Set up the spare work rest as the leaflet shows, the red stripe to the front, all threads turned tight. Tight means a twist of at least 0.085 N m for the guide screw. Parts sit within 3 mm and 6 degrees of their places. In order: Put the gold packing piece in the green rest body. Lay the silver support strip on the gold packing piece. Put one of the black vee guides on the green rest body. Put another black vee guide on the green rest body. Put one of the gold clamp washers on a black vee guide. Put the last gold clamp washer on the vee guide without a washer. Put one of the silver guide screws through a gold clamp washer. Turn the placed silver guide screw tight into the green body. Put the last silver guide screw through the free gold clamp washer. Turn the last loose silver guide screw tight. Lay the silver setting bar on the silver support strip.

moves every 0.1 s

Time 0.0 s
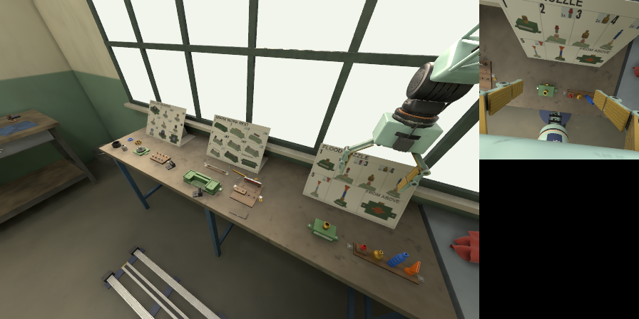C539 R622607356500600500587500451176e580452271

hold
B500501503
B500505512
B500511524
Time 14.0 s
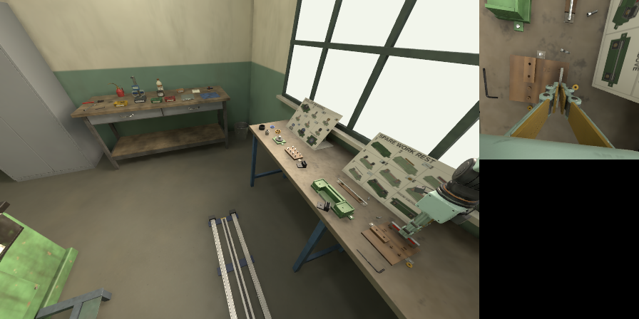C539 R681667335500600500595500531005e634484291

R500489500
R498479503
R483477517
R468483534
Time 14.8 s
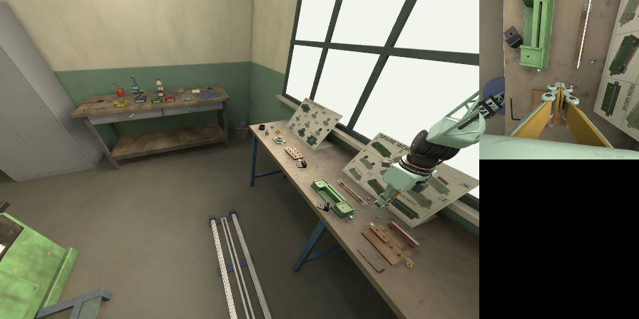C539 R657654360501600499595499531000e615478299

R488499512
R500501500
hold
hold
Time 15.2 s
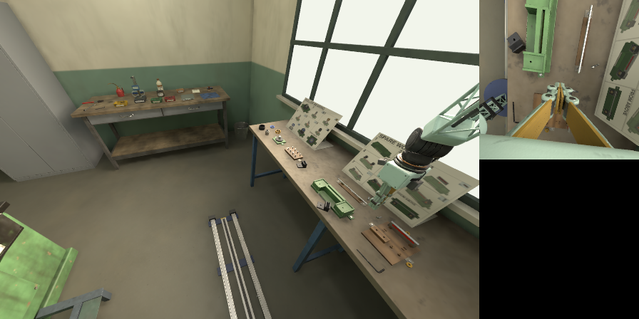C539 R656654361500600500595500531000e613478301

R509500491500500500522
R519500480
R530500468
R537501461
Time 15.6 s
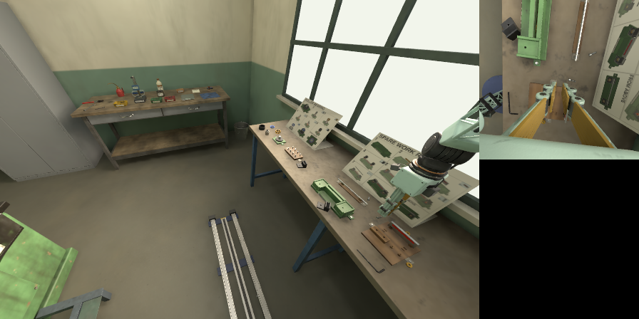C539 R666654351500600500595500531022e618477296

R539500460
R535500464
R526500473
R517500482
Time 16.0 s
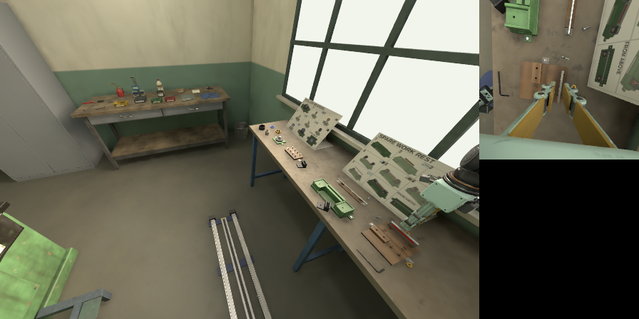C539 R679654337499600501595501531022e627477287

R508500492499500499500
R502500498
hold
hold
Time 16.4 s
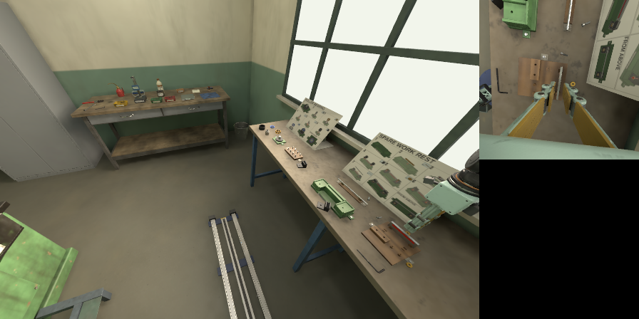C539 R680654335500600500595500531022e628477286

hold
R500515501
R500529501
R501532501
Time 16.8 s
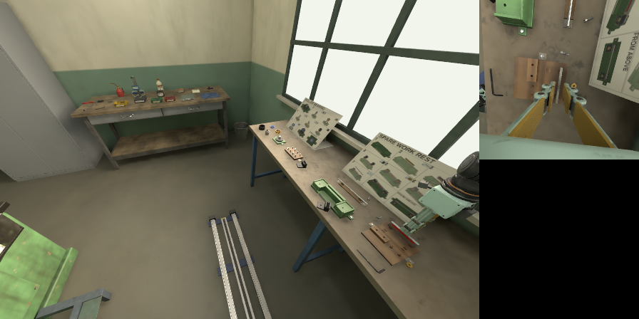C539 R680661336500600500595500531022e631480289

R500522500
R500511500
hold
hold
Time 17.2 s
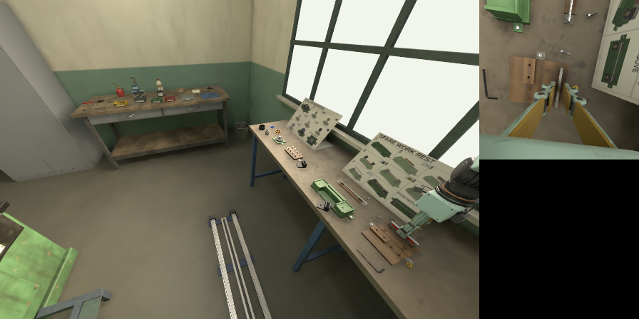C539 R681667336500600500595500531022e634484292

hold
hold
R500500500500500500478
R500500500
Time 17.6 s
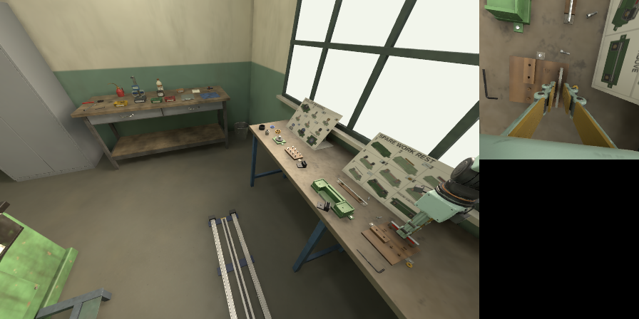C539 R681667336500600500595500531022e633484291

hold
hold
hold
hold
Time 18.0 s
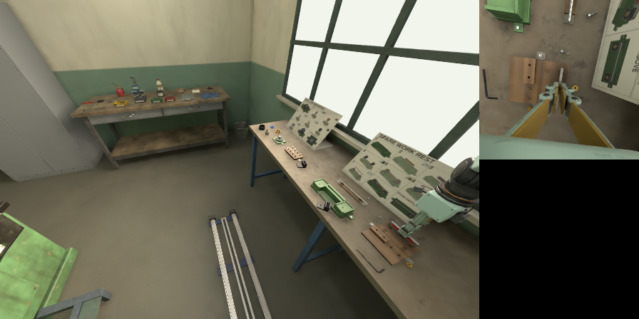C539 R680667336500600500595500531005e633484291

hold
hold
R500489500
R497479503
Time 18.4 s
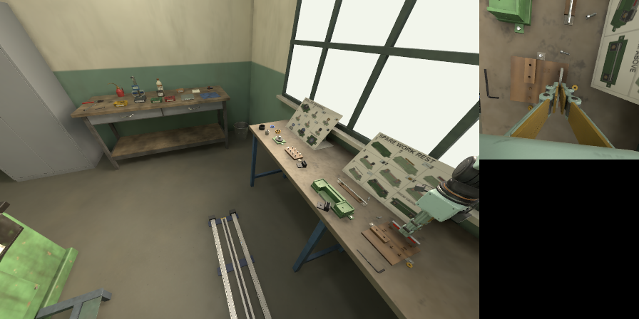C539 R680664336500600500595500531005e633483291

R483476517
R468482534
R458486544
R455487547
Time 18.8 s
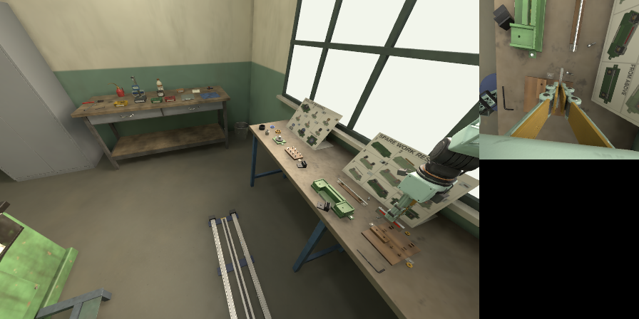C539 R666656351501600499595499531005e621478295

R454490548
R453491548
R453493548
R454495548
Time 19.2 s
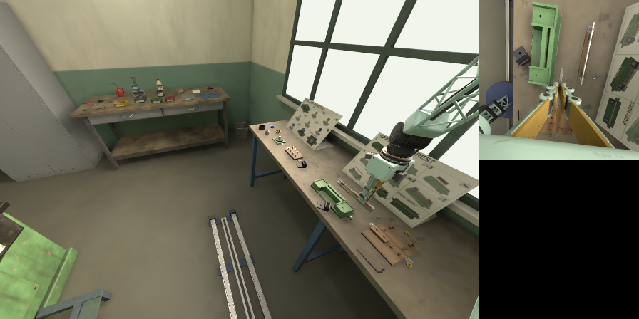C539 R646652372501600498595499531005e607478305

R456497546
R460498542
R470500531
R480502520
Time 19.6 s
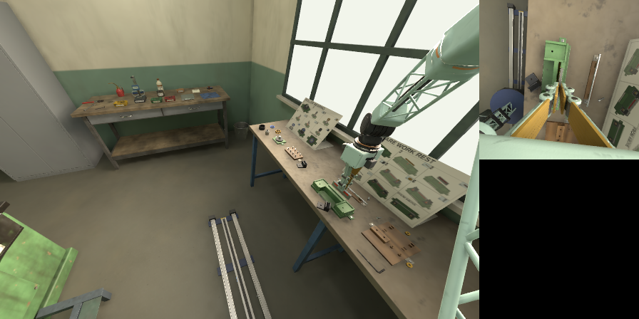C539 R630652388501600498595499531005e597481314

R491502510
hold
hold
hold
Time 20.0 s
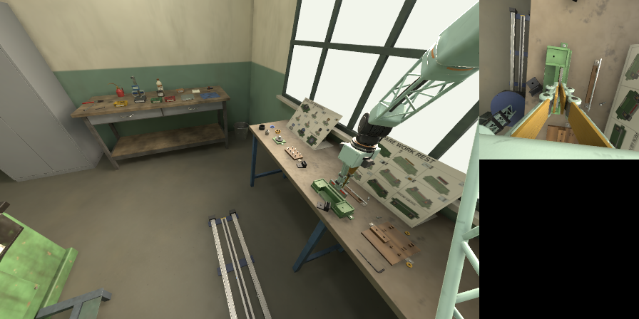C539 R629652389500600500595500531005e596482315

hold
hold
R500506500
R500512500
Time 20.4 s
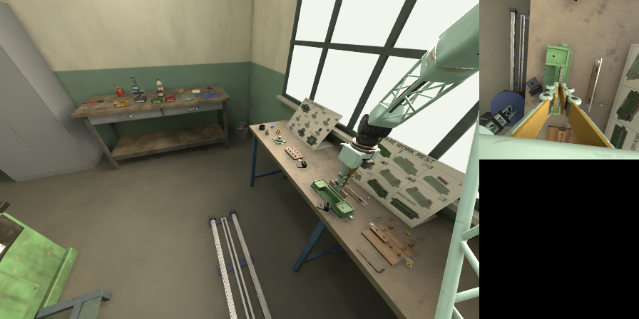C539 R629653389500600500595500531005e597483316

R500514500
R500511500
R500510500
R500510500
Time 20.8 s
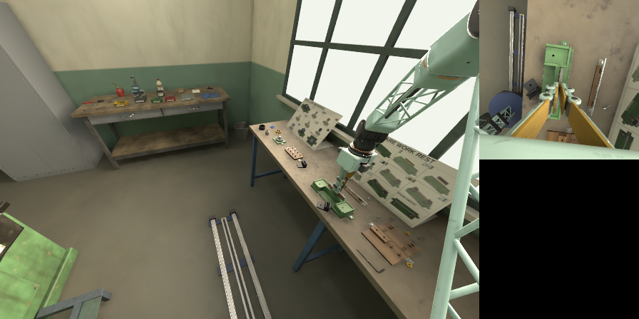C539 R629660389500600500595500531005e598485318

hold
R500501500
hold
hold
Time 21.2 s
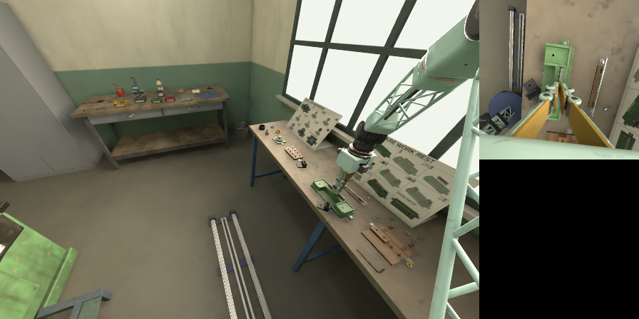C539 R629660389500600500595500531005e598486319

R500500500500500500514
hold
hold
hold
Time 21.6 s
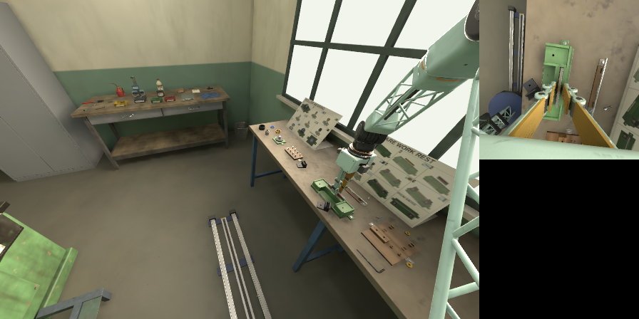C539 R629660389500600500595500531020e598486319

hold
hold
R500493500
R499485504500501500520
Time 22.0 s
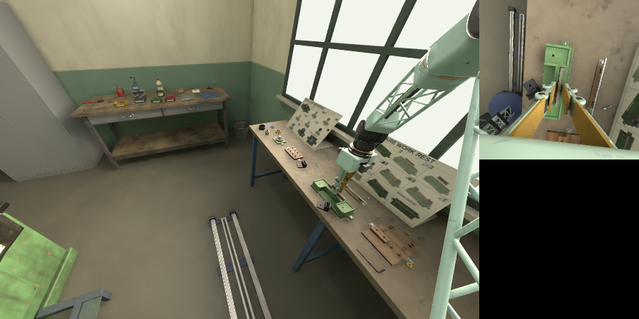C539 R629658389500600500595500531020e598486319

R494480523500503500500
R489483545500505500500
R484488560499507500500
R482491565499507500500
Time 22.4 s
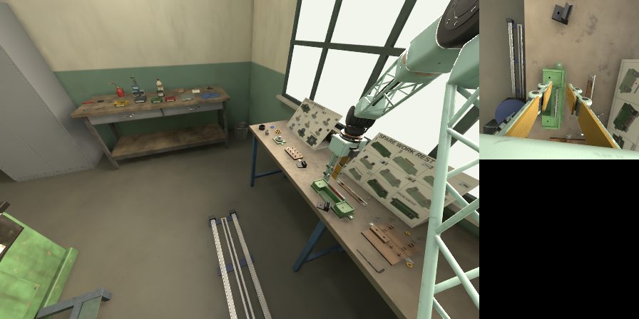C539 R624651409500600499597500523040e593489324

R482496568500507500500
R483500569502508500500
R482503569502508500500
R482506567502507500500
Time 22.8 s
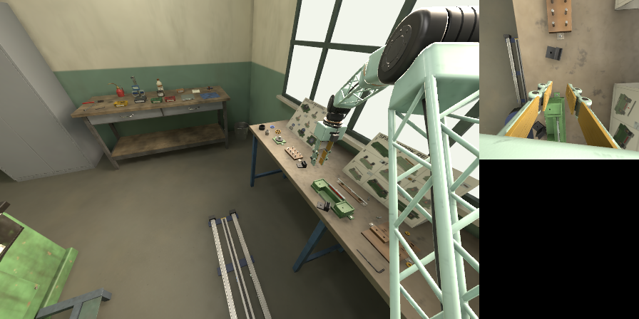C539 R616650439500600497599501511040e589505340

R483511564503507499500
R485514558503507499500
R488513543503505500500
R493512528503503500500
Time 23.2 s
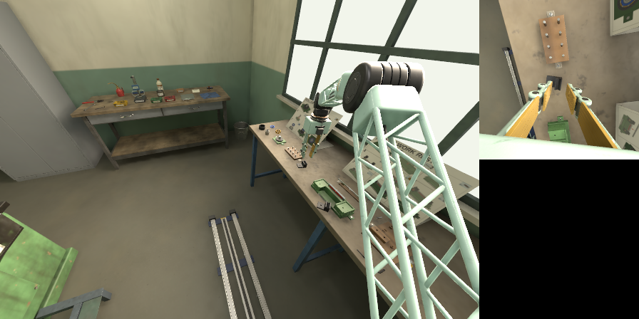C539 R611654459500600497600500503040e585527354

R496507514
hold
R500501500
hold
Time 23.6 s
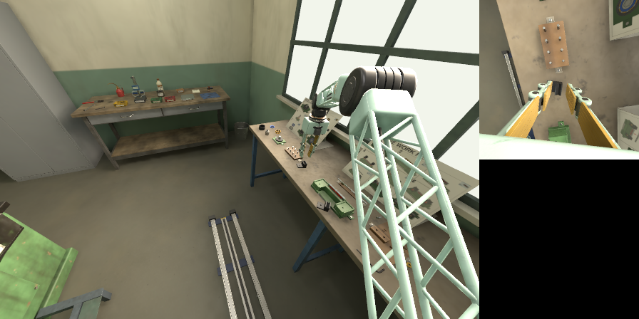C539 R610656462500600499600500502040e585530356

hold
hold
hold
R500507496
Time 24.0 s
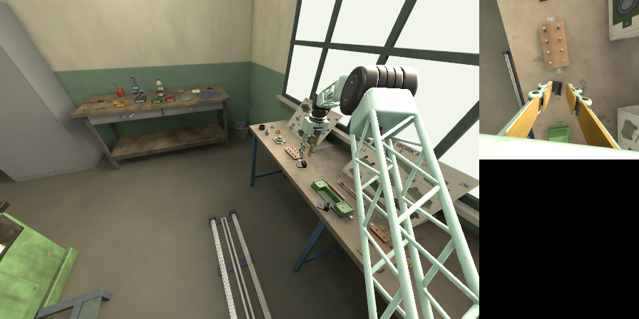C539 R610656462500600499600500502040e585529356

R501514492
R501518489
R500517489
R500515493
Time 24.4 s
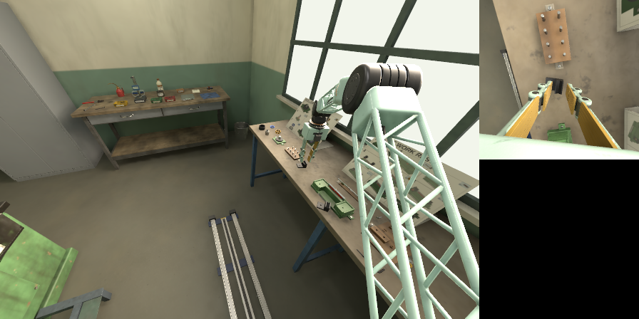C539 R610664458500600500600500502040e585528355

R500514497
R500513500
R499510500
R500505500
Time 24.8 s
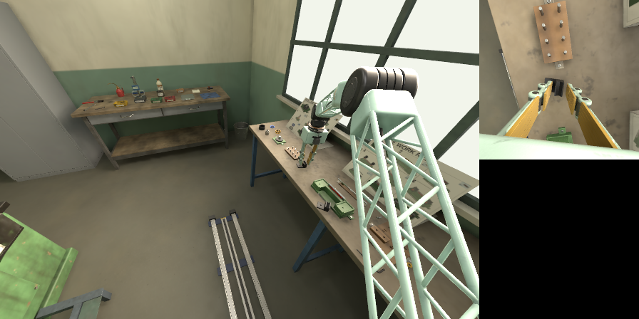C539 R610669458500600499600500502040e586530356

R500502500
hold
hold
hold
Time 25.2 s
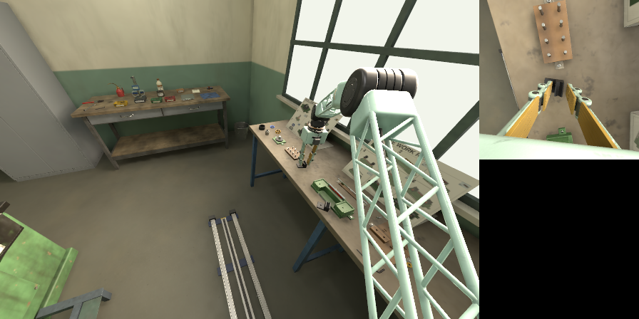C539 R610669458500600499600500502040e586530356

R500500500501499500460
hold
R500500500500500500500
R500500500
